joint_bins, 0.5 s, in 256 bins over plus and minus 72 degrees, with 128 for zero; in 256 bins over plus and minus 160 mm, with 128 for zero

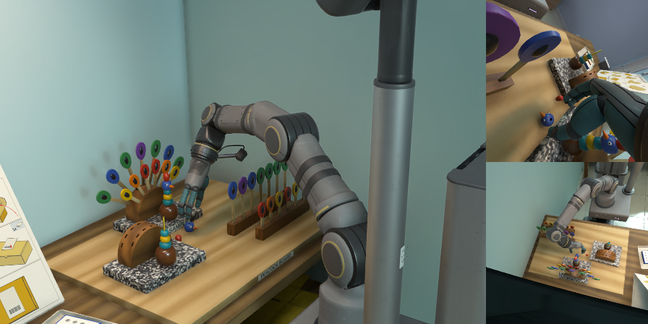R joints 26 48 2 56 33 93 -136, 534 -109 77, 20 6 -98, -26 97 0, 50, tips 12 8 104, 18 71 105, 4 71 105. Torso joints 473. Base. Camera -407 950 717, 56 -75 -35, -81 -59 -2

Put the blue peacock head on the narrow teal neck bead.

128 130 128 128 128 126 127 125 128 132 128 128 123 128 128 123 128 128 128 128 128
